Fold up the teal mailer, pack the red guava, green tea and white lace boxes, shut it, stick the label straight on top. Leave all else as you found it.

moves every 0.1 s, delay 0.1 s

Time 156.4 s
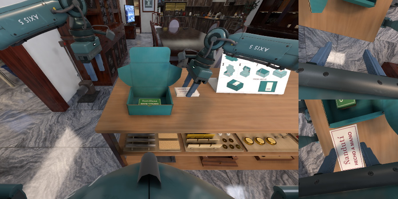C542 R538572339478598500500500600055e605524288 L443553343500600501501501400074e395518289 E500542

R438507508 L501500500500500500500
R437507507 L500500500
R437507507
R452505506
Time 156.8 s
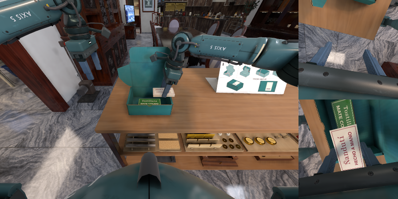C542 R511575342478597499501501600055e586523300 L441552343500600501501501400074e394517288 E500542

R475503503
hold
hold
hold
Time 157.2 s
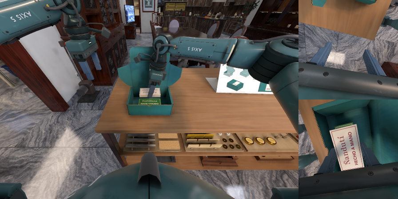C542 R499576344478597500501500600055e575524304 L441552343500600501501501400074e394517288 E500542

R500516500
R501532500
R501535500
R500525500e501508501
